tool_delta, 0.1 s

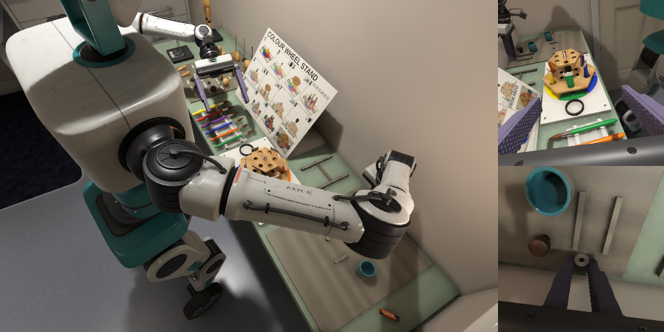R 427 766 403, 21 97 12, -47 0 88, 23. L -60 622 699, 34 47 -81, -92 0 -39, 128. Base. Camera 787, 2 82 58, 100 -2 0

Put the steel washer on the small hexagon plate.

R499500495500500500490 L500500500 B500500500
